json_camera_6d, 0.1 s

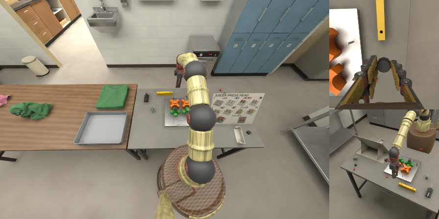R 133 -253 1113, -1 54 84, -5 -84 54, 29. Base. Camera 1739, 0 -55 -84
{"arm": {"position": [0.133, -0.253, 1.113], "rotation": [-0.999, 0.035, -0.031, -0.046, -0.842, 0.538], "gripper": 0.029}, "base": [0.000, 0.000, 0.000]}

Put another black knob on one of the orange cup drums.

{"arm": {"position": [0.123, -0.218, 1.073], "rotation": [-0.939, 0.283, -0.196, -0.344, -0.786, 0.513], "gripper": 0.020}, "base": [0.000, 0.000, 0.000]}
